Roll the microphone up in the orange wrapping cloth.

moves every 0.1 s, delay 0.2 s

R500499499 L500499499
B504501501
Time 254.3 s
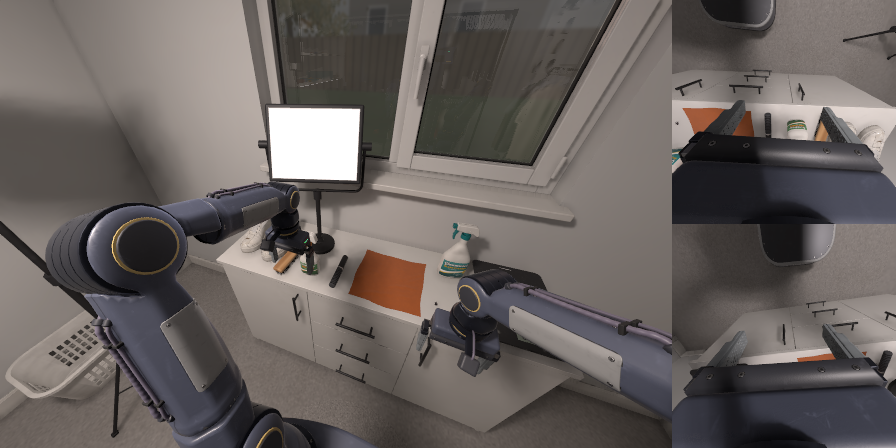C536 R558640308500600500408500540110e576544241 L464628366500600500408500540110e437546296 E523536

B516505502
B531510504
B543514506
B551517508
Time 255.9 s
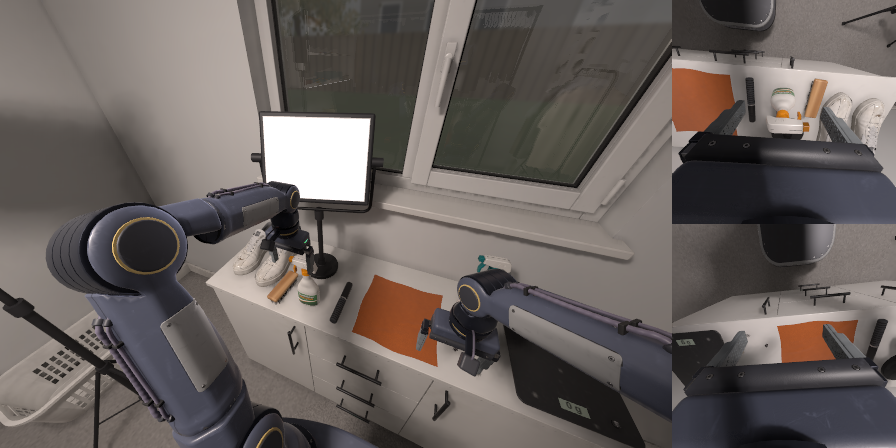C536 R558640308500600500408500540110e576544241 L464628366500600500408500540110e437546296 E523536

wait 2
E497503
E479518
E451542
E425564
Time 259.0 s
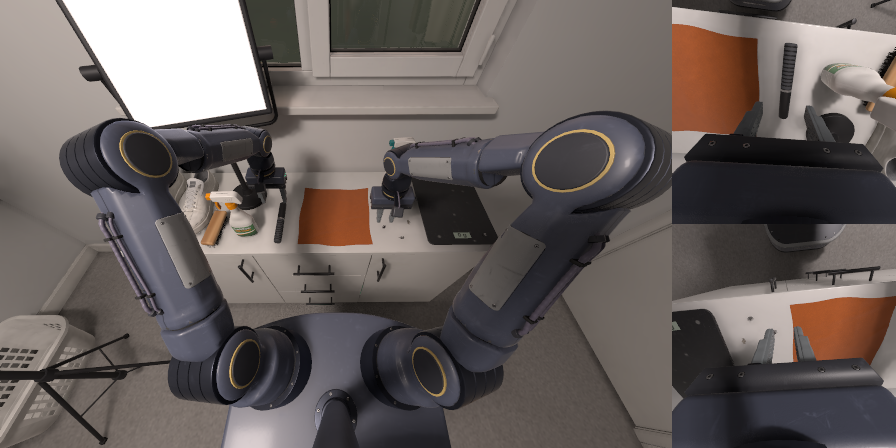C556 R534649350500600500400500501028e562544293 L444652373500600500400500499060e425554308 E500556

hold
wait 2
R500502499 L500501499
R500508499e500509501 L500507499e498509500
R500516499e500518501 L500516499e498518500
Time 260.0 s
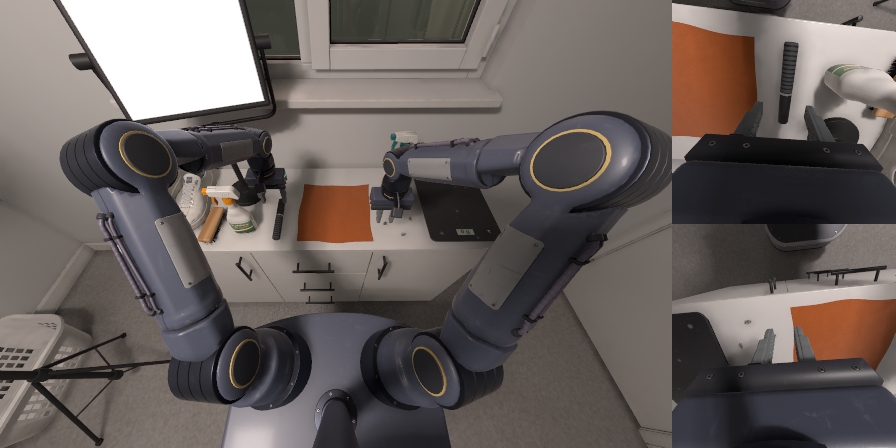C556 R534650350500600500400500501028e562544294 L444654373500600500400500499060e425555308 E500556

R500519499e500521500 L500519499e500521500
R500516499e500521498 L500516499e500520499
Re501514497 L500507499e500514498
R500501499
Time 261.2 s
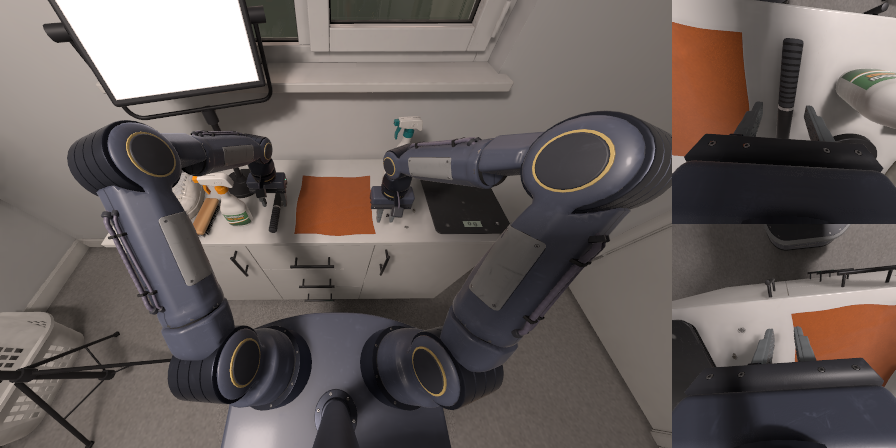C556 R534649350500600500400500501028e562544293 L443661373500600500400500500060e425557310 E500556

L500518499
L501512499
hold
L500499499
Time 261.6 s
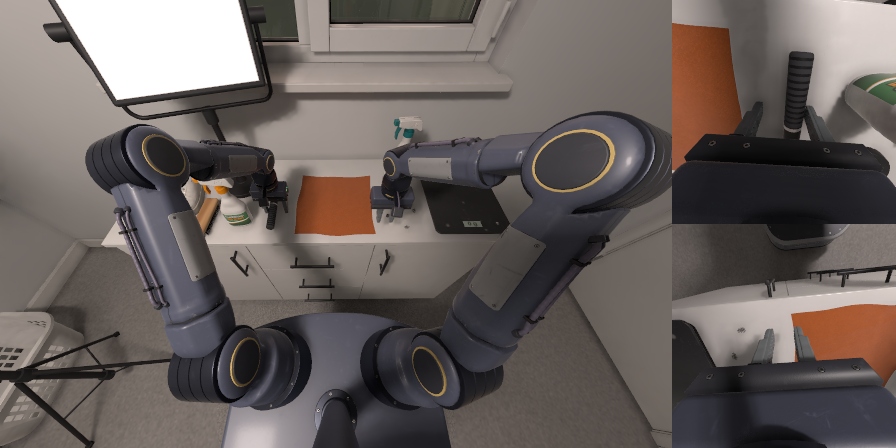C556 R534649350500600500400500501028e562544293 L443668373500600500400500500060e425560313 E500556

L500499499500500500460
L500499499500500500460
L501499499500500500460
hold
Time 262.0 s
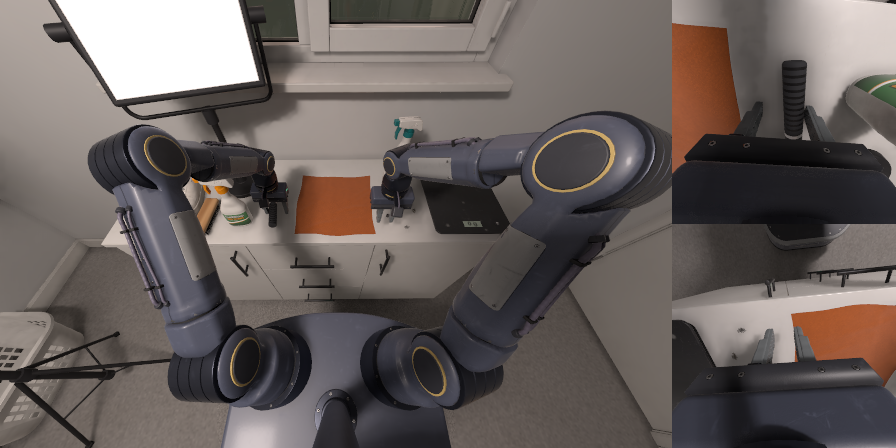C556 R534649350500600500400500501028e562544293 L442668373500600500400500500059e425560314 E500556

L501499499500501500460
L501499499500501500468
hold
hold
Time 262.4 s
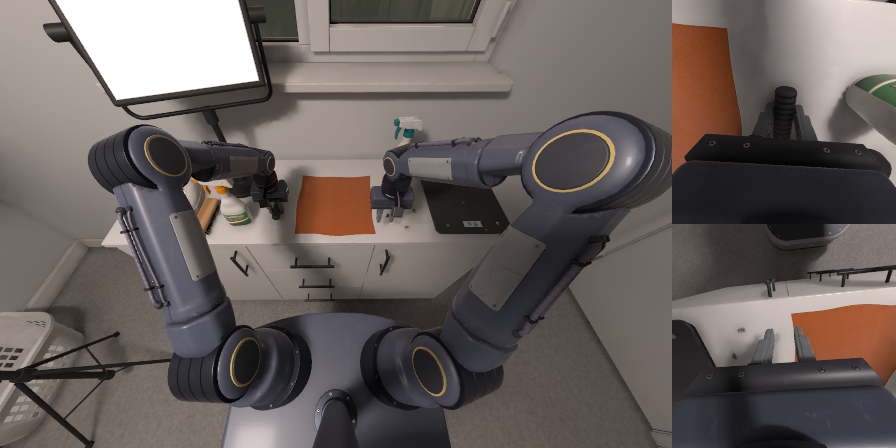C556 R534649350500600500400500501028e562544293 L443668373500600500400500500028e425560313 E500556

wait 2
L503488499500503500500
L509478499500507500500
L522479499500518500500
L534487498500529500500
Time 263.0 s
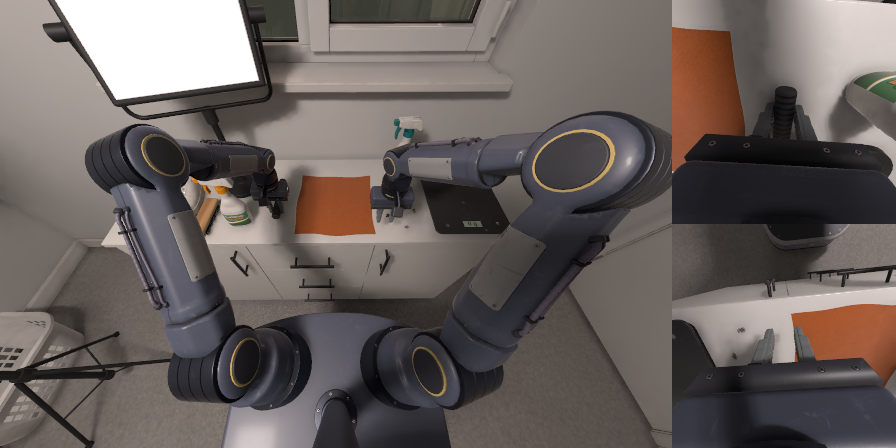C556 R534649350500600500400500501028e562544293 L444663373500600500400500505028e425558312 E500556

L544494498500537500500
L549497498500541500500
L553499498501544500500
L551499498501543500500
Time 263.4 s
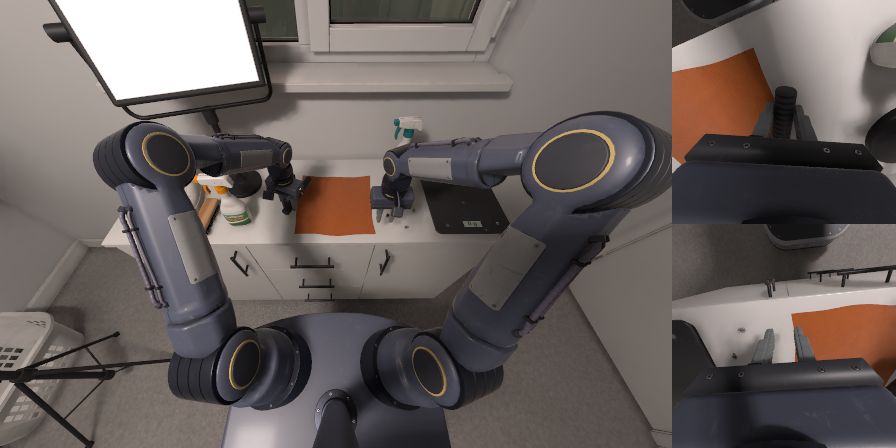C556 R534649350500600500400500501028e562544293 L464660372500600500420500560028e430559314 E500556

L551499497501543499500
L550499497500542499500
L546500498500539500500
L540503498500534500500
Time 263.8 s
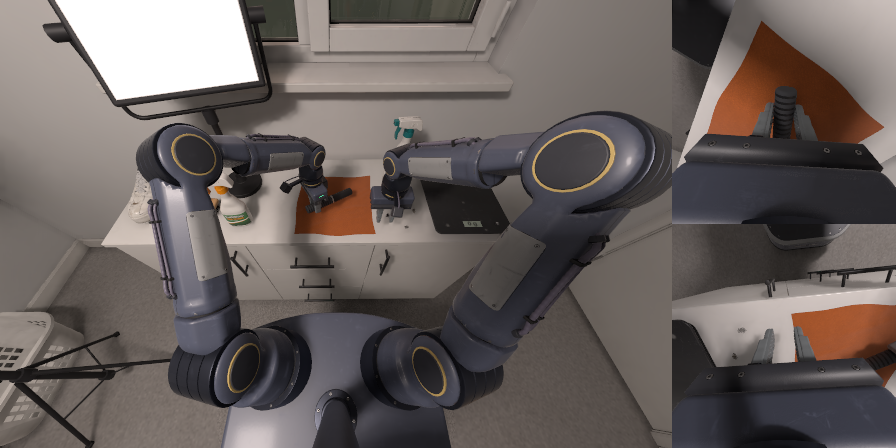C556 R534649350500600500400500501028e562544293 L483660371500600500464500593028e438564319 E500556

L526507498501522499500
L513511499501512499500
L504514499
L501514499
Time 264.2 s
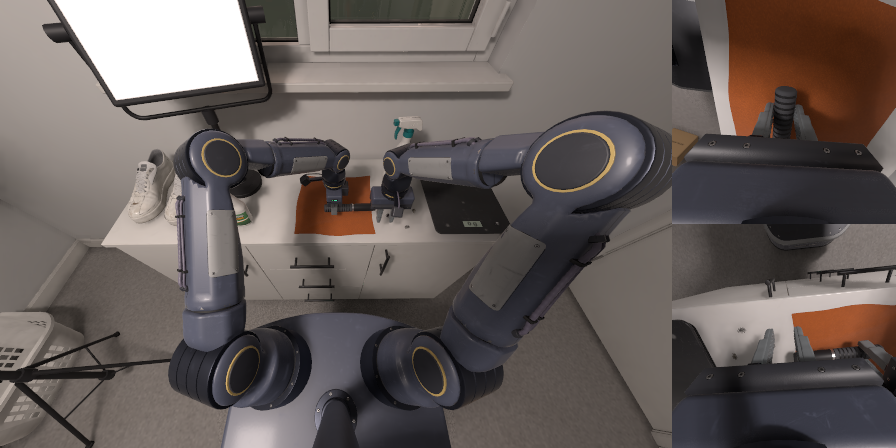C556 R534649350500600500400500501028e562544293 L495663371500600500499500600028e444568323 E500556

L500508499
hold
L499499499500500500500
hold
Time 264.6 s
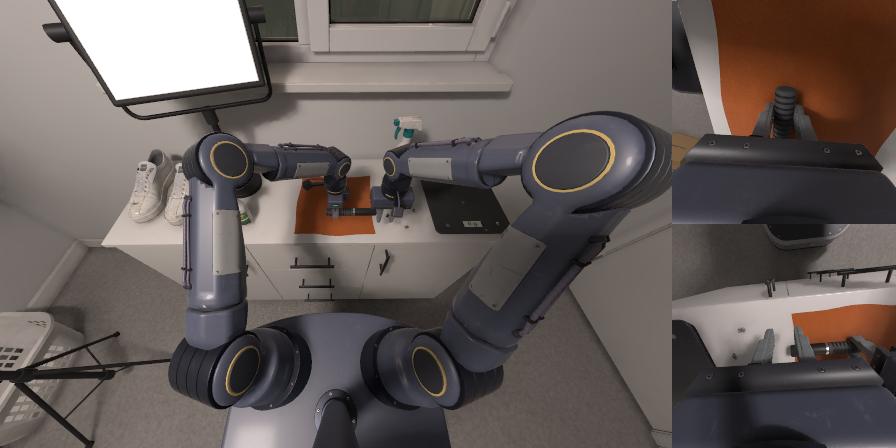C556 R534649350500600500400500501028e562544293 L496667371500600500500500600028e445570325 E500556

L498498499
L491489499
L482481499
L473483499
L468492499e475495494
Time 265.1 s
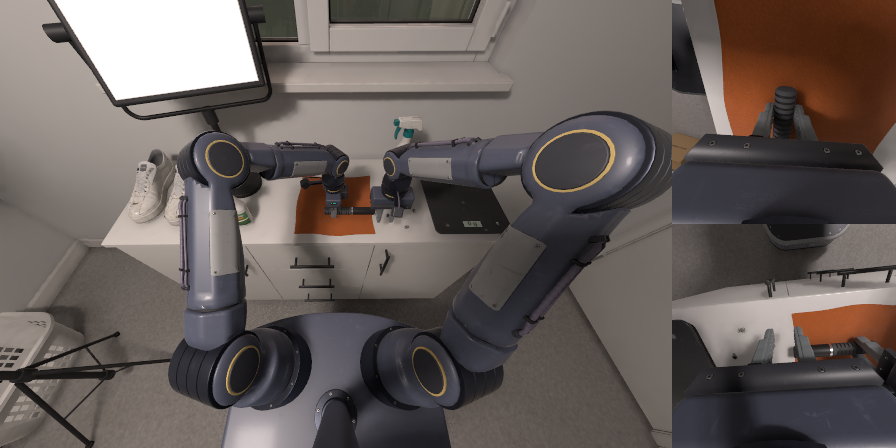C556 R534649350500600500400500501028e562544293 L492663371500600500500500600028e441568323 E500556

L474501499
L486508499
L496513499
L499514499
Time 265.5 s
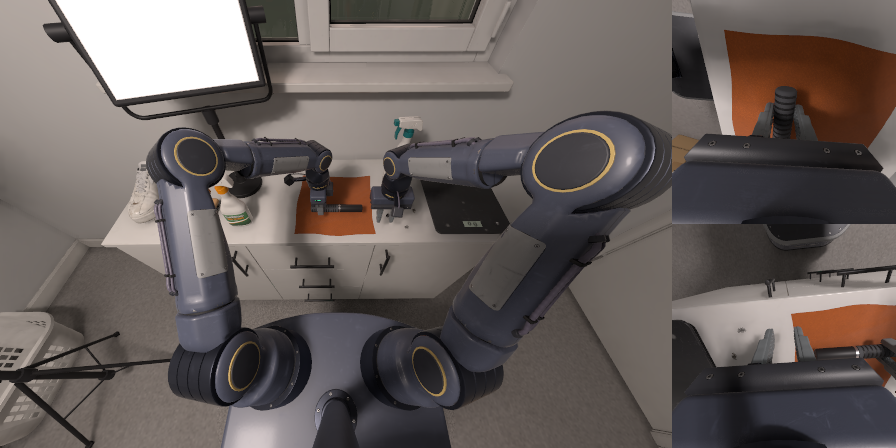C556 R534649350500600500400500501028e562544293 L482663371500600500500500600028e434567321 E500556

L500509499
R500499499
hold
hold
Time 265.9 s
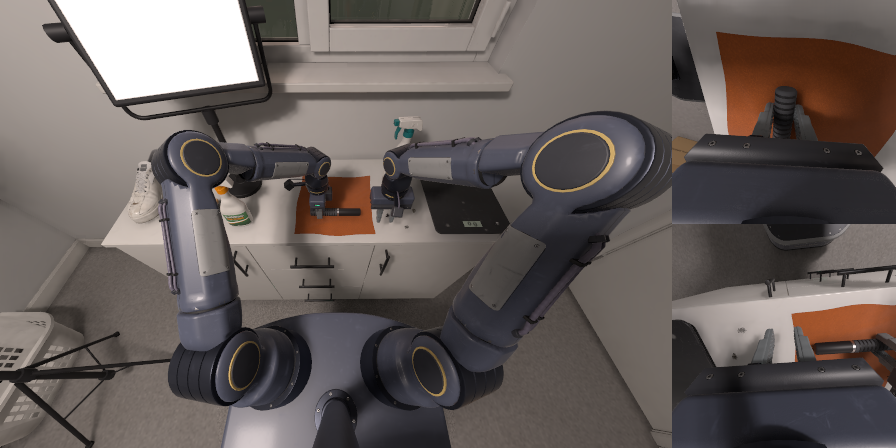C556 R534649350500600500400500501028e562544293 L482668371500600500500500600028e435568322 E500556

L500499500500500500516
hold
hold
hold
hold
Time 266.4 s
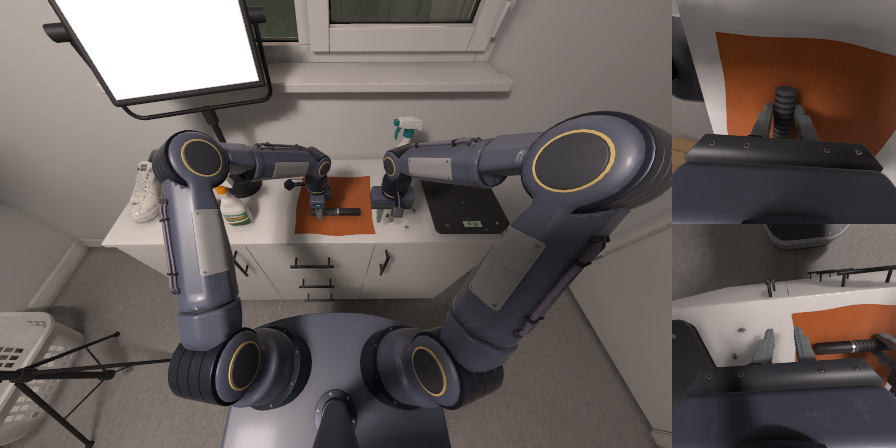C556 R534649350500600500400500501028e562544293 L482667371500600500500500600044e435568323 E500556

hold
L499492499
L499479498500498500500
L499474496500491500484
L498477493500480500500
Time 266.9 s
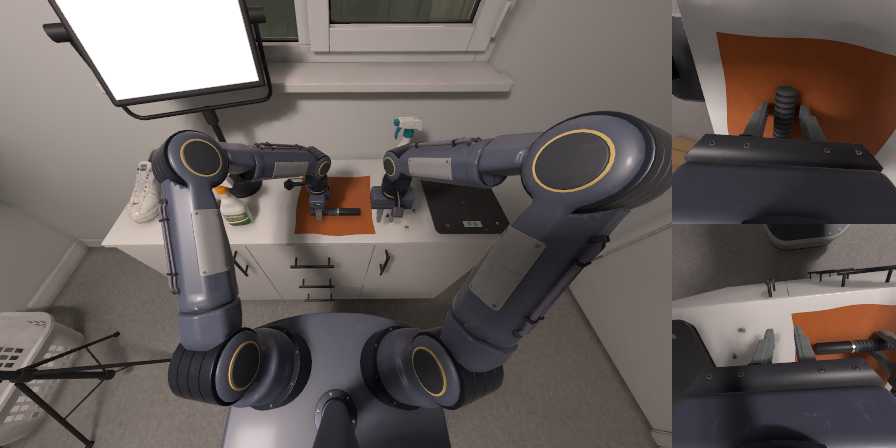C556 R534649350500600500400500501028e562544293 L481665371500600500500500600044e434567321 E500556

L496487489500469500500
L495494486500460500500
L494498483500453500500
L494498483500452500500
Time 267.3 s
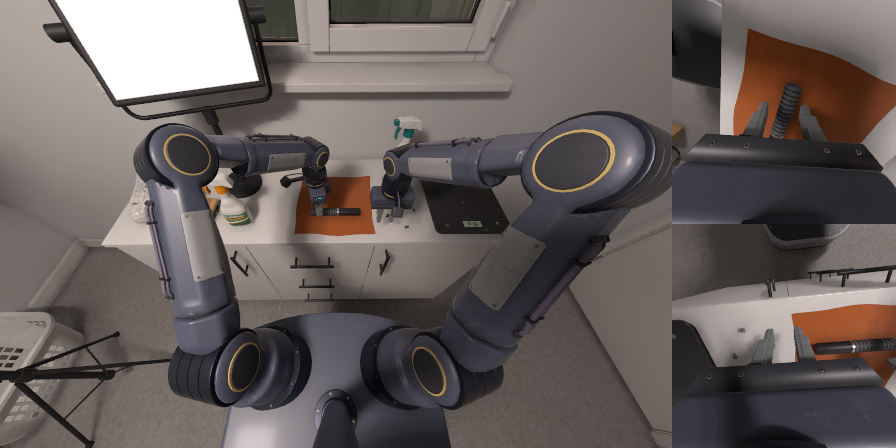C556 R534649350500600500400500501028e562544293 L480658367500600500466500594032e435560316 E500556

R497504499 L494498483500451500500
R491512499 L494499483500451500500
R487518499 L492501483500456500500
R486520499 L487503483500462500500
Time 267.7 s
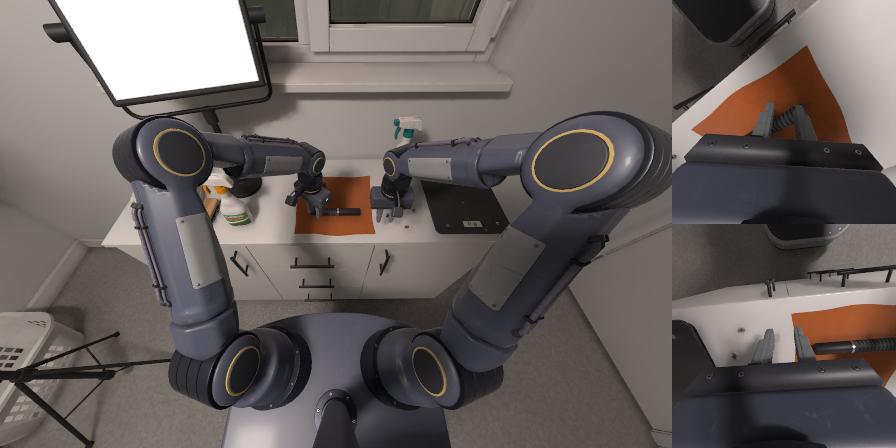C556 R533650350500600500400500501028e561545295 L478657361500600500413500549028e438553309 E500556

R486520498 L481507481500473500500
R486520498 L474512479500486500500
R489520498 L476517483500495500500
R494521498 L485520490
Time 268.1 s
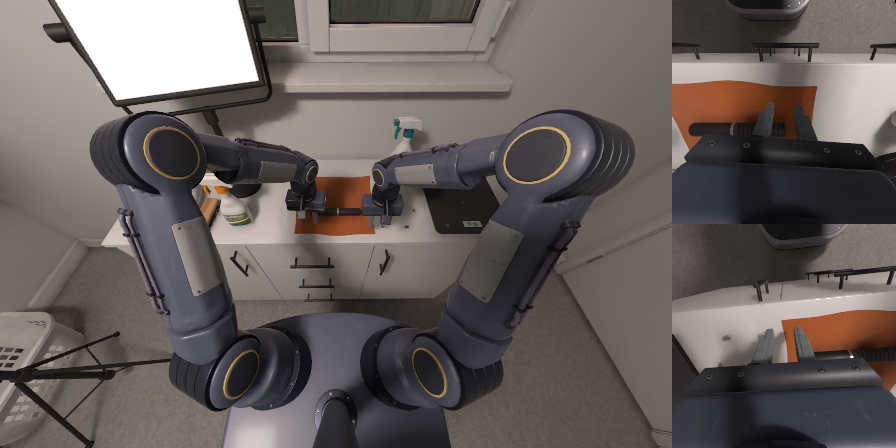C556 R527659350500600500400500501028e557548301 L472660354500600501400500503028e437549304 E500556

R499519499 L496519496
R500516499 L499517498
R500510499 L500511499
R500504499 L500504499
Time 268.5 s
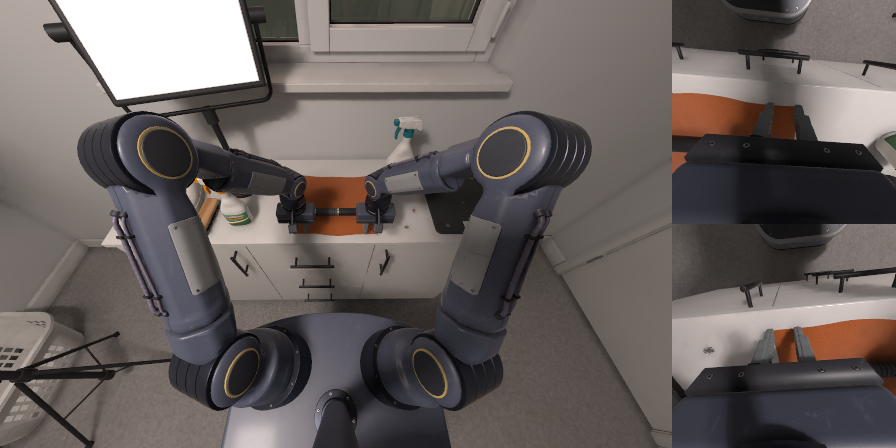C556 R525668350500600500400500501028e554551306 L466668350500600500400500500028e437551307 E500556

hold
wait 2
L500501499
R499501499500500500490 L501501499499500500490
R497501499500500500490 L504501499499500500490
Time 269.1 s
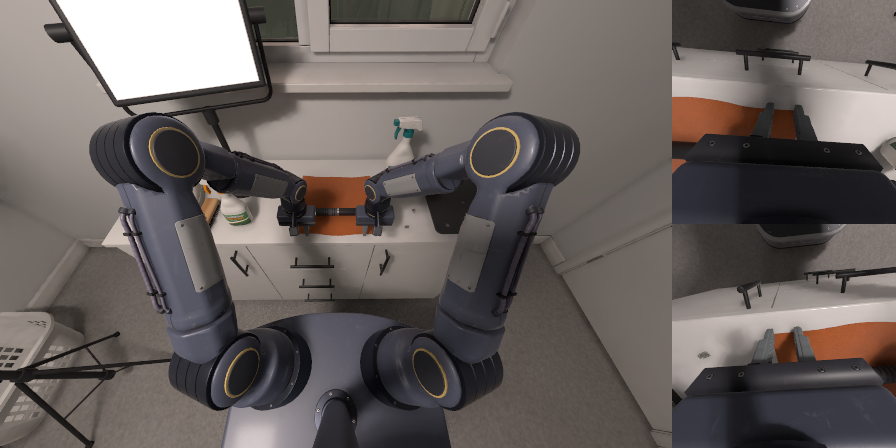C556 R525669350500600500400500501028e554551307 L466669350500600501400500501028e437551307 E500556

R495501499500500500490 L506501499500500500490
R494501499 L507501499
R495501499500500500490 L505501498
R497501499500500500491 L502501498500500500491
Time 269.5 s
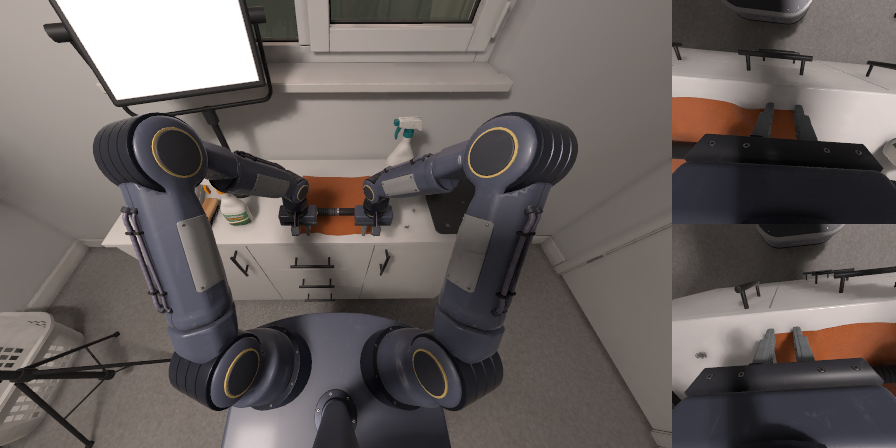C556 R523669350500600501400500501018e553551307 L468669350500600501400500500018e438552308 E500556

R499501498499500500491 L501501499500501500491
R500501498499500500491 L500501499500501500495
L500501499499500500495
R500501499500500500495 L500501499499500500495
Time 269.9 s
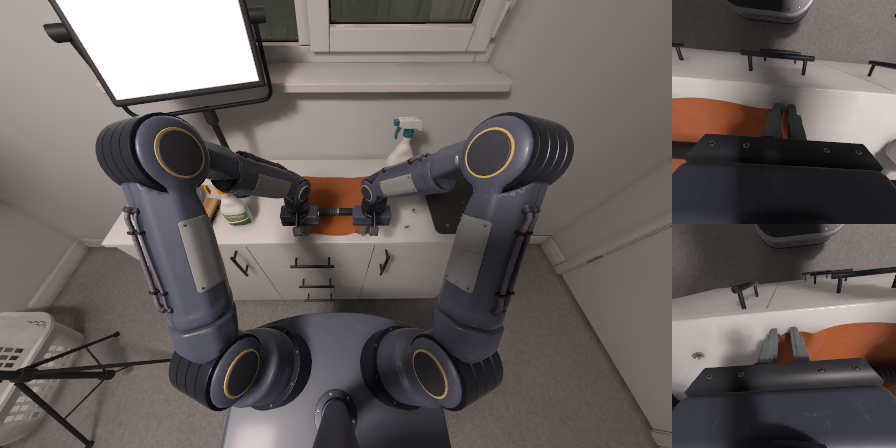C556 R523669350500600500400500501008e552552307 L469669350500600501400500501009e438551308 E500556

hold
L500501499500500500500
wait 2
R500491502 L500491502
R500482506 L499482506
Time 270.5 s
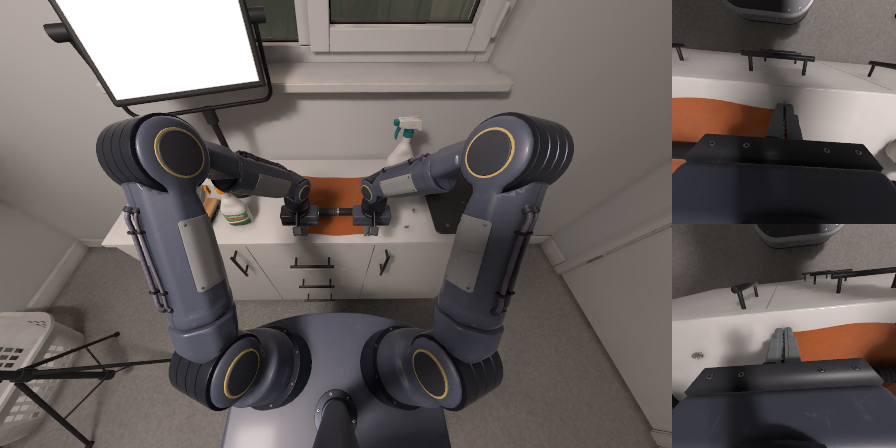C556 R523669350500600500400500501002e552552307 L469669350500600500400500500002e438552308 E500556

R500476515 L500476515
R500477522 L500477522
R501482529498500500500 L500481530498500500500
R501488532496500500500 L500488532496500500500
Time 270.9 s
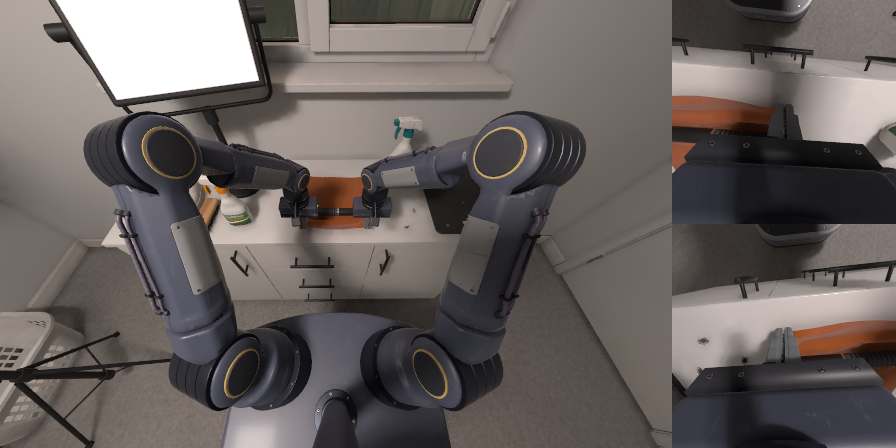C556 R523659357500600500400500501002e554550305 L468659358500600500400500501002e437550306 E500556

R500496533494500500500 L500497532495500500500
R500503530494500500500 L500503530494500500500
R500510523493500500500 L500510524493500500500
R500513516494500499500 L500513516493500500500
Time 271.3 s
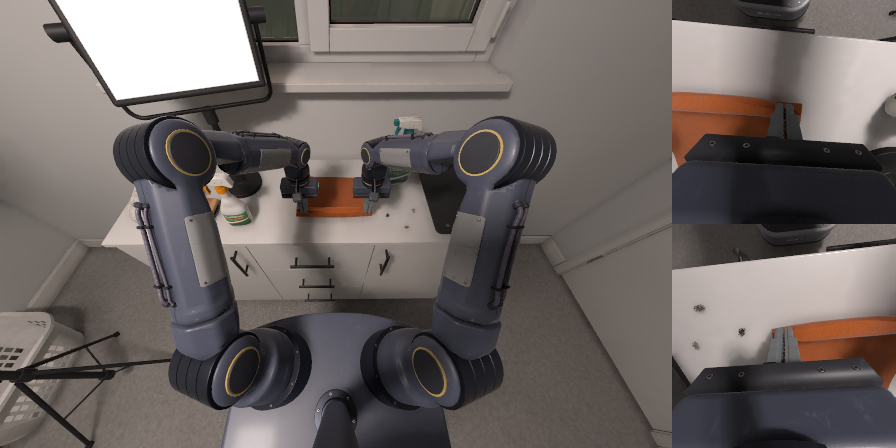C556 R523659371499600491400500501002e552558314 L468659371500600491400500500002e438558314 E500556

R499515509495500500500 L501515508495500500500
R500515503495500500516 L500514503496500500516
R501509500 L500509500
L499504498499500500500
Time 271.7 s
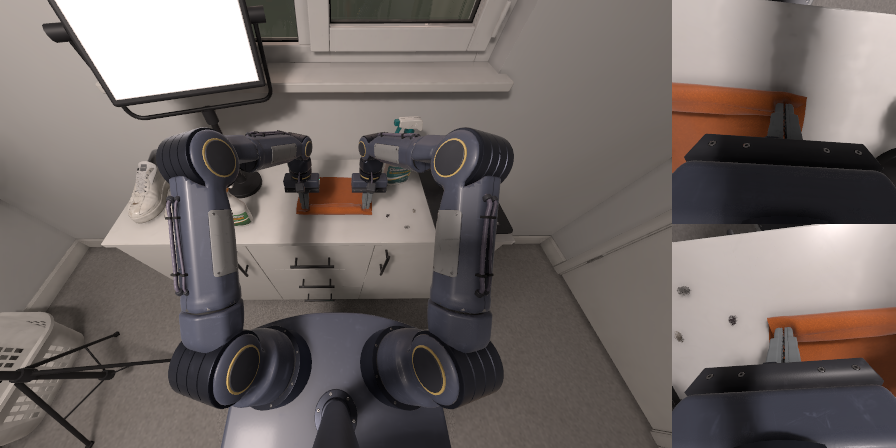C556 R523664374500599483400500501002e550567321 L469664375500599484400500500002e441567322 E500556

R500500499
hold
hold
R497498499 L504498499
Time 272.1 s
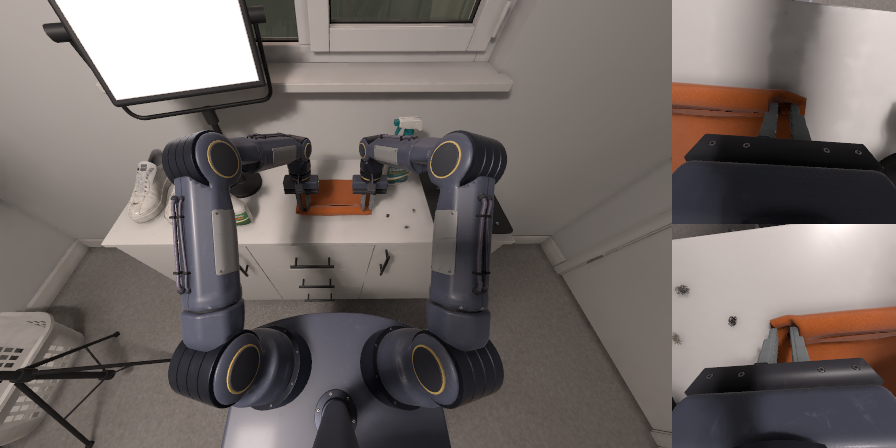C556 R524666374500598482400500501017e550568322 L468665375500599483400500500017e440568322 E500556

R498490500502500501500 L503490500502500499500
R497482500505498501540 L503482501504502499540
R493480498508490500540 L507480498507511500540
R489483495509479499540 L511484495510521501500
R487490495509467499500 L513491495509533501500
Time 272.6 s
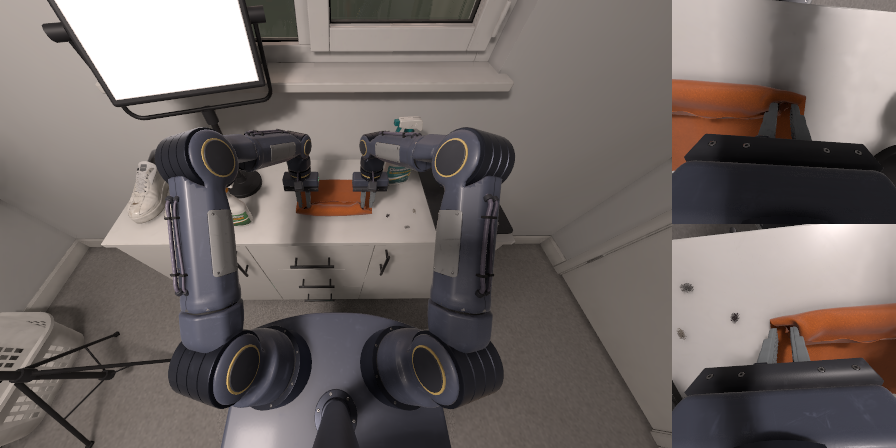C556 R523660374501599489400500495018e550563318 L469660375499599488400500507018e440564319 E500556

R487496495508458498500 L513496495508542502500
R487500496507454497500 L513499496507546502500
R486499496507453497500 L513499495507547503500
R486499495507453497500 L513499496507546503500
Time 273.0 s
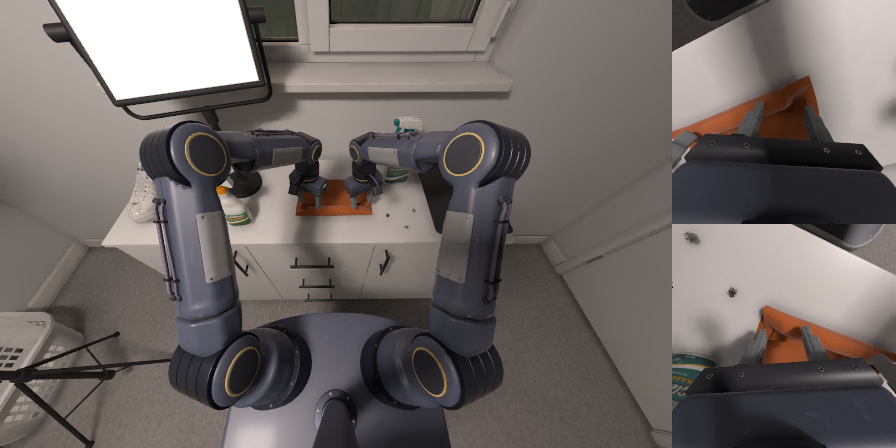C556 R516658373506600504424508435058e550559315 L475658373494600504425493566057e440559315 E500556

R486499495507453498500 L514499495507547502500
R486499495507454498500 L514499495507546502500
R486499495507457497500 L514499495507544503500e488500498
R491499497505473498500 L509499497505528502500
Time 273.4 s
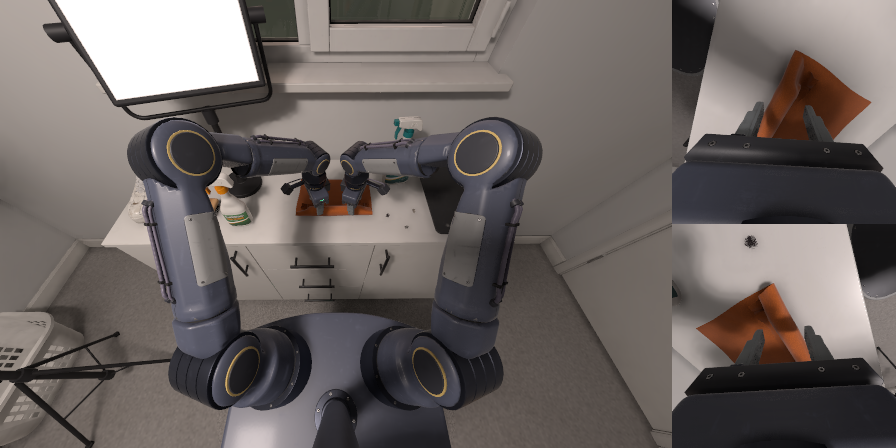C556 R510658371502598518483518403058e553557312 L481658371498598518484482597057e438557313 E500556

R497500499502489500500
hold
hold
R500499499500501500500
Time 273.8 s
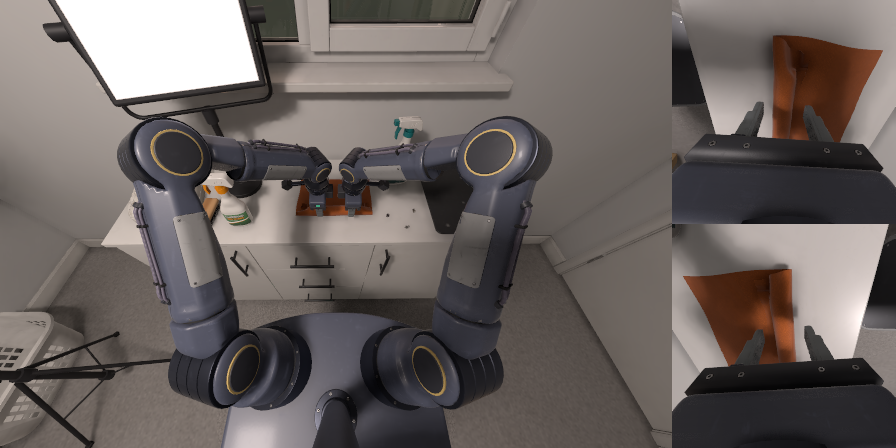C556 R509658371500598521500521402058e554556312 L483658371500598521501479598057e435557313 E500556

L500499498500500500500
R500505501 L500505500
R500515505 L500515503
R500521507500500500494 L500521505500500500495
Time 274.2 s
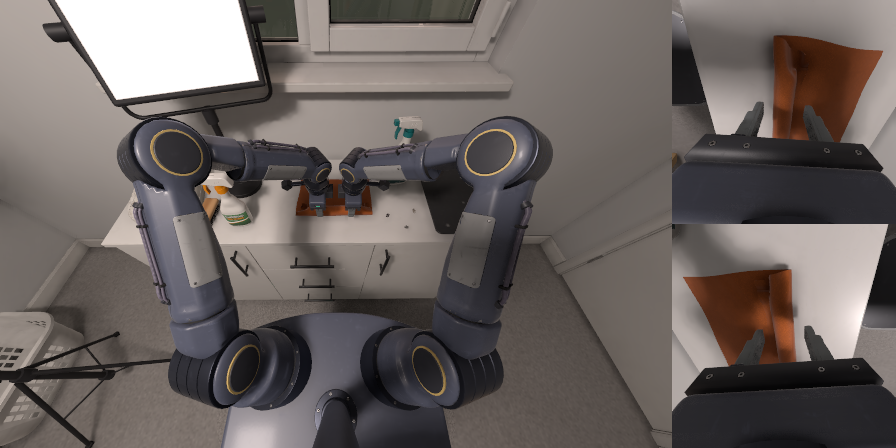C556 R509659371500598521499521402058e554557312 L483659371500598521501479598057e435557314 E500556

R500520505 L500520504
R500512502500500500467 L500513502500500500468
R500505500 L500505500
hold
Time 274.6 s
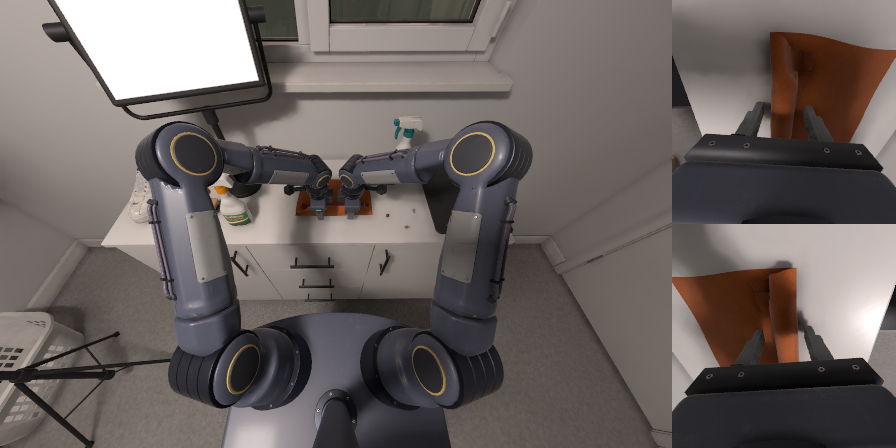C556 R509667373500598521500521402044e552561316 L483667373500598520501480598049e437561317 E500556

hold
hold
hold
R501500497493501500500 L500500496494500500500
R501500493481501500504 L499501492482500500500
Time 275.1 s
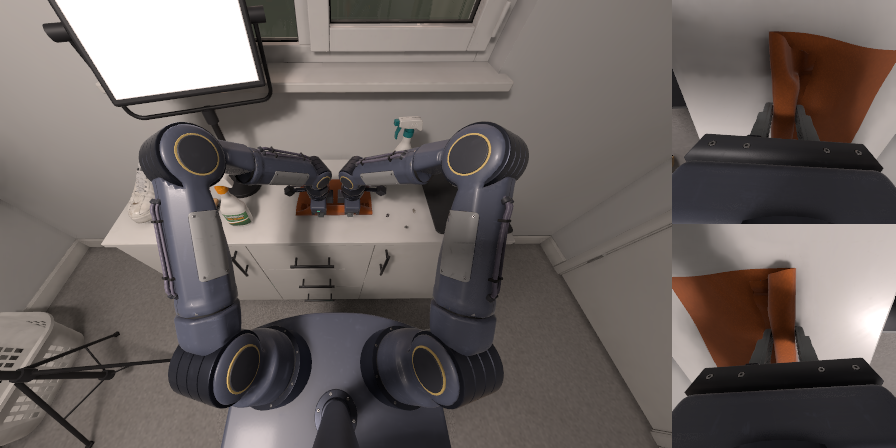C556 R509667373500598521500521402032e552561317 L483667373500598520500480598032e437562317 E500556

R501500488469501500500e506536526 L499500488469500501500
R500497483459500500500e498549532 L500497483459501500500
R501493481456500500500 L500493481455501500500
R500491480456500500500 L500490481455500500500
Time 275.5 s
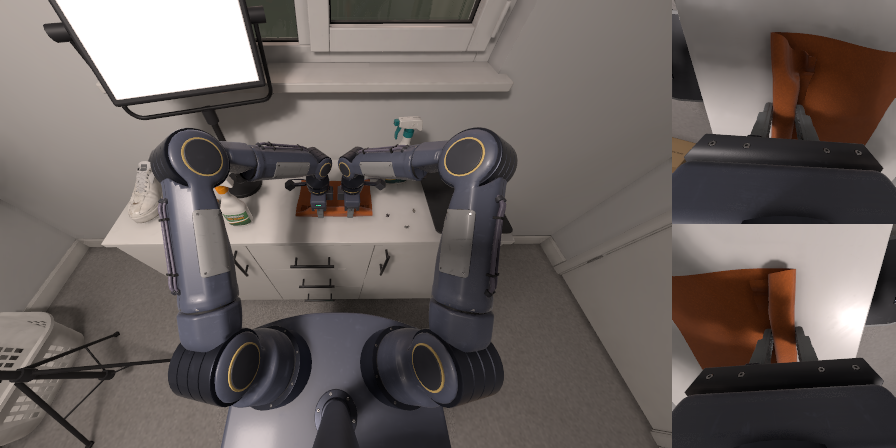C556 R509667370500599489499489401032e553574326 L483667370500599489500511599031e437574326 E500556

R500491483464500500515 L500490484464500500500
R500494489479500500500 L500494490480501500500
R500497495493500500500 L500497495494501500500
hold
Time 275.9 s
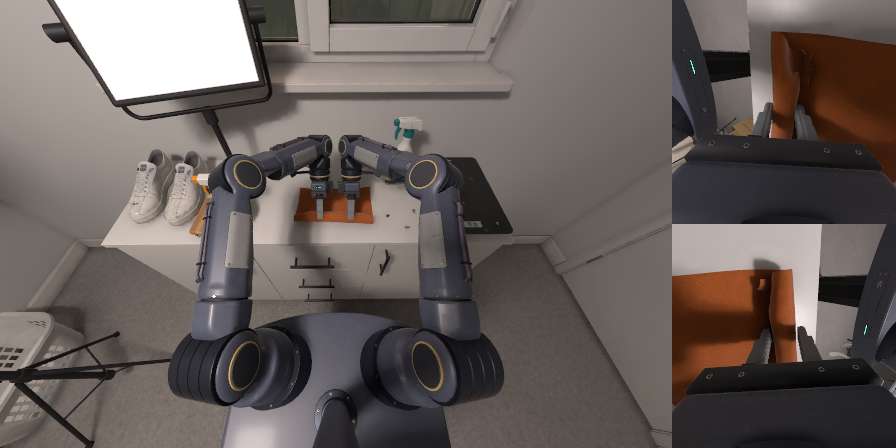C556 R509664363499578438500438422046e545594334 L483663363500578437500563578031e446594334 E500556

R500501499504500500500
R500504500516500500500
R500504500527500500500
R501503500536500500500 L500499499
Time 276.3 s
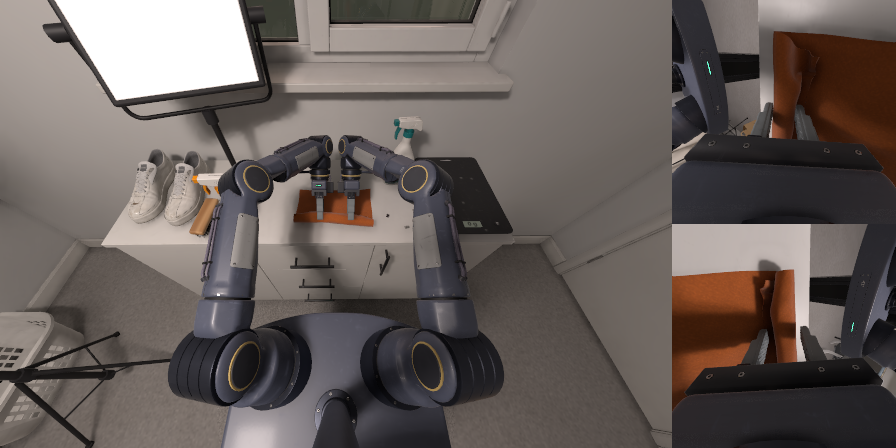C556 R509664363499580439500439420046e547589332 L483663362499576435501565576031e446594335 E500556

R501502502540500500500
R500501503542500500500
R500500503544500500479e497451461
R499498502539500500500
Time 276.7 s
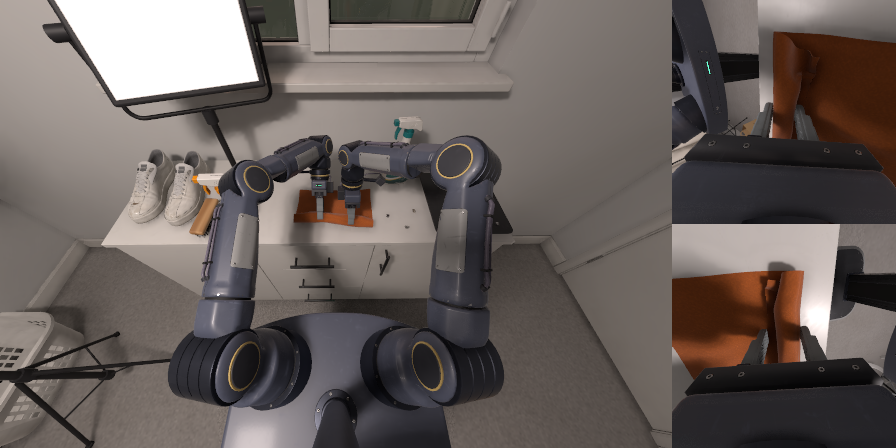C556 R509666364501599488499488401047e555565319 L483663363500577436500564577031e446595335 E500556

R498497500531500501500 L499499498500500499515
R498498499518499501500 L499499499
hold
hold
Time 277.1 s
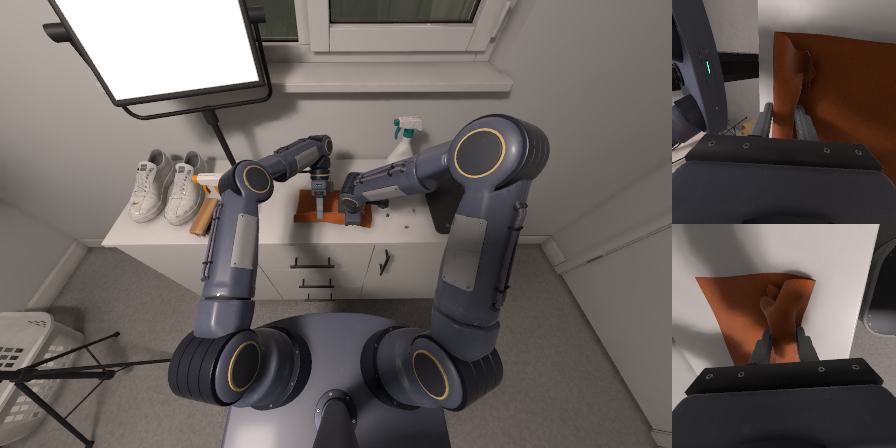C556 R509665364501592538500538408033e545551307 L483663363500577436500564577031e446594335 E500556

hold
hold
R500499499498501500500 L500500498502500500500
R500500499489501500500 L500502499512500500500
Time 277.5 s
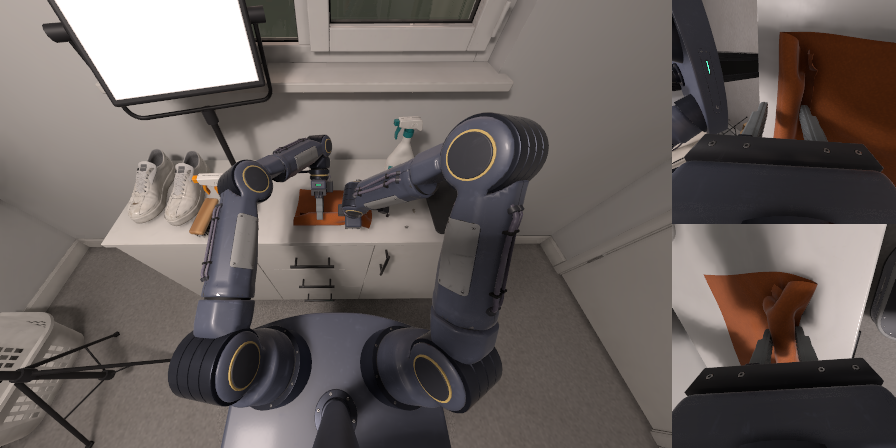C556 R509665364500591541500541409031e545551306 L483663363500577436500564577046e446594335 E500556

R501500499478500500500 L500504500523500501500
R500500498468500500500 L500504501532500501500
R499500496462500501500 L500503502537500500500
R498499495459500501500 L499501503540500500500e482447466
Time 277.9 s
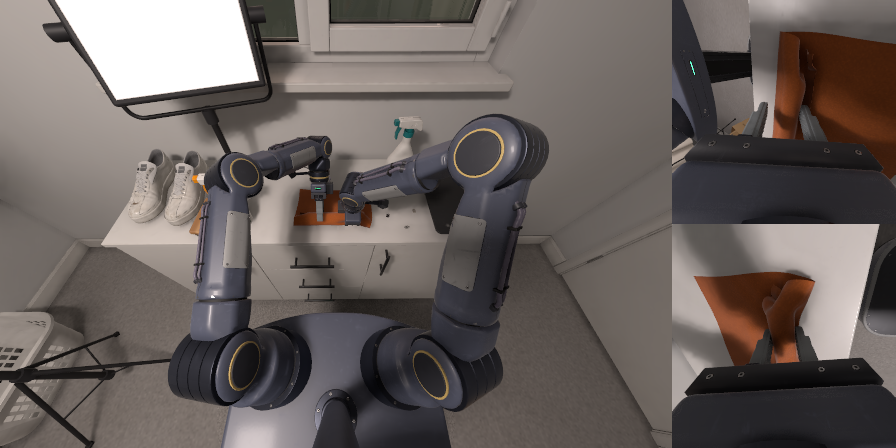C556 R509665365501598520499520402031e553559314 L483665363500589454500546589046e439579329 E500556

R499497496460500501500 L500500502540500500500
R500496496462500501500 L501499501538501500480
R500495496465500501500 L501498501535501499500
R501495497473500500515 L502498500526500499500
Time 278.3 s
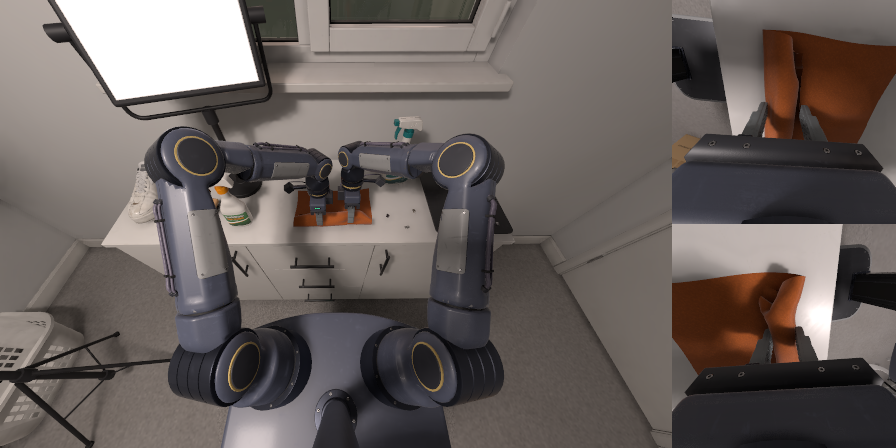C556 R509665363499590456499456410031e551581329 L482666365499598517500483598046e437558314 E500556

R500496498486500499500 L502498498514500499500
hold
hold
R501500499500499500500
